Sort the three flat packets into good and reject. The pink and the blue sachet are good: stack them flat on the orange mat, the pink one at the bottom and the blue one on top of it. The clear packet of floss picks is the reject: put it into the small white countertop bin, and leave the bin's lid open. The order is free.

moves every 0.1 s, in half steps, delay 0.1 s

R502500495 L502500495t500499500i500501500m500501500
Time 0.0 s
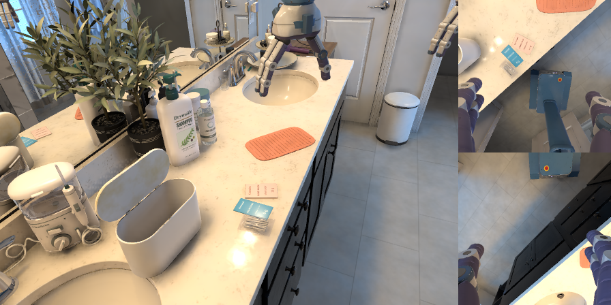C535 R634563439500600500406500465126t500425646i512574647m488574647e664489359 L529563399500600500593500535126t500575645i512426647m488426647e559489320

L499506498500504500500t500488500i500512500m500512500
L494522501500512500500i500512500m500512500
L489542505500526500500t500489500i500511500m500511500
L484560507502542499500t500493499i500511499m500511499
L480572509502556499500t500494500i500511500m500511500
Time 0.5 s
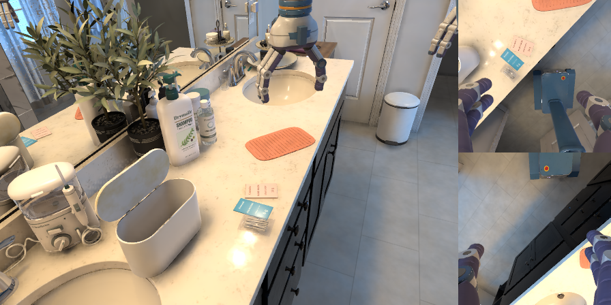C535 R634563439500600500406500465126t500425646i512574647m488574647e664489359 L527570401500600499597500523106t500562646i512439647m488439647e558490321

L480572509501562502500t500494500i500511500m500511500
L482568508501564502500t500494500i500512500m500512500
L484568507503568501500t500493500i500511500m500511500
L484566507502570499500t500492500i500505500m500505500
L483564505501570502500t500491500i500504500m500504500
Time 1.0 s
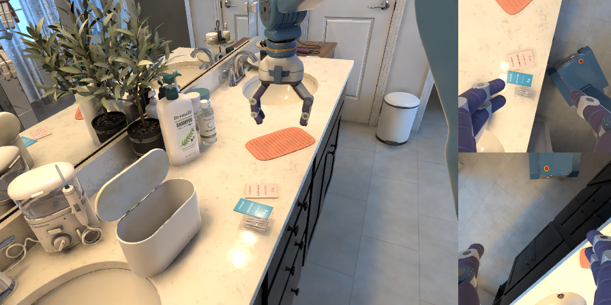C535 R634563439500600500406500465126t500425646i512574647m488574647e664489359 L522589404500600500594500466080t500553646i512456647m488456647e551496329

L484566507501572502500t500491500
L485572506503578501500t500501500i500503500m500503500
L485570506503576501500t500493499i500510499m500510499
L486570504501572502500t500497500i500501500m500501500
L486570504501568502500
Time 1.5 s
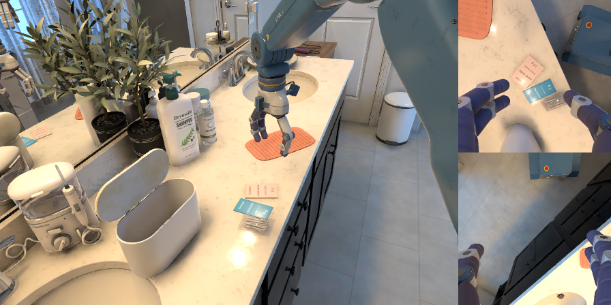C535 R634563439500600500406500465126t500425646i512574647m488574647e664489359 L517607407500600501552501415065t500544645i512462646m488462646e545503337

L488570503500564500500
L490570502502556499500
L492570501503548501500
L494568501501538502500
L497566499501526502500
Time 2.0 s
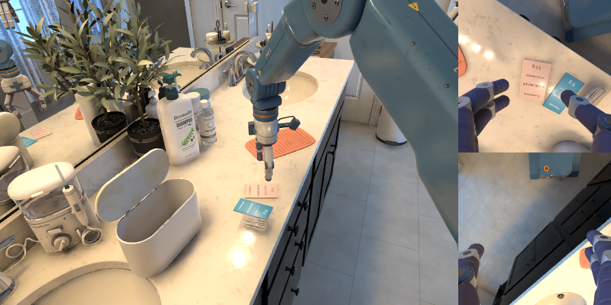C535 R634563439500600500406500465126t500425646i512574647m488574647e664489359 L515627409500600501503501400066t500542646i512460647m488460647e540514345

L498556496
L498538496
L500520496500500500500
L502506495
hold
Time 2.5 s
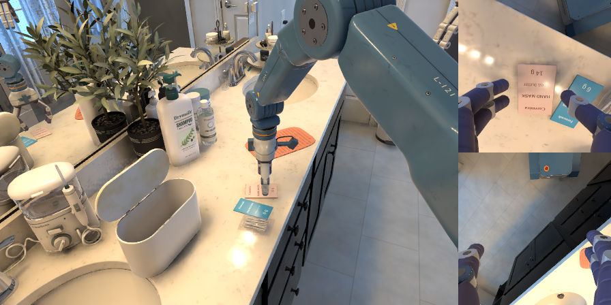C535 R634563439500600500406500465126t500425646i512574647m488574647e664489359 L514638409500600501494501400066t500542646i512460647m488460647e538522350

hold
hold
hold
hold
L499496494
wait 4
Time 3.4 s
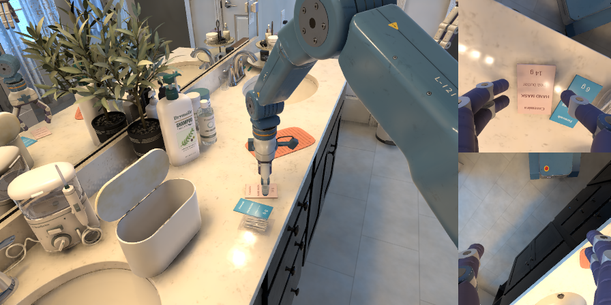C535 R634563439500600500406500465126t500425646i512574647m488574647e664489359 L514638409500600501495501400066t500542646i512460647m488460647e538522349

L499502494
L499506494501498502500
L499510494
L500510496
L500510496
L500508496
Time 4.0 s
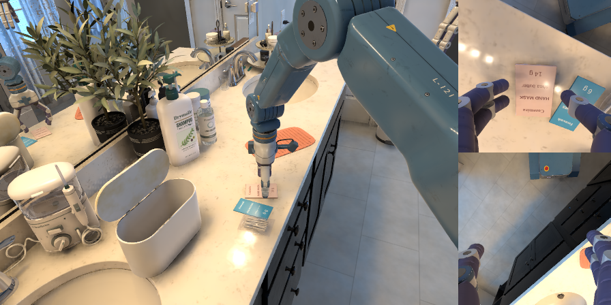C535 R634563439500600500406500465126t500425646i512574647m488574647e664489359 L514640409500600501495501400066t500542646i512460647m488460647e538523350

L500508496
L500510496
L500510496
L500508496
L500508496
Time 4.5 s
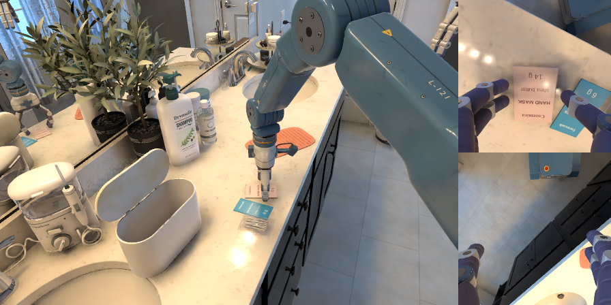C535 R634563439500600500406500465126t500425646i512574647m488574647e664489359 L514643408500600501495501400066t500542646i512460647m488460647e537525351

L500510496
L500510496
R502500495 L502498495
Li500499500
hold
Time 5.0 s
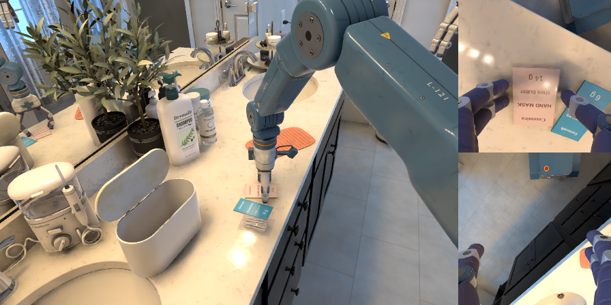C535 R634563439500600500406500465126t500425646i512574647m488574647e664489359 L514644408500600501495501400066t500542646i512460647m488460647e537526352

hold
hold
hold
L500496496t500497500i500502500m500502500
L500494496t500495500i500505500m500505500
hold
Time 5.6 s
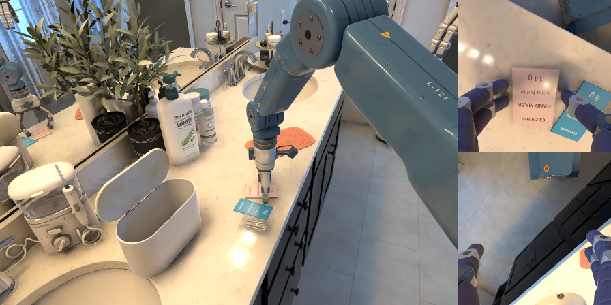C535 R634563439500600500406500465126t500425646i512574647m488574647e664489359 L514644408500600501495501400064t500541646i512460647m488460647e537526352

Lt500495500i500505500m500505500
Lt500495500i500505500m500505500
Lt500495500i500505500m500505500
Lt500495500i500505500m500505500
Lt500500499i500505500m500501500
Lt500497499i500502499m500502499
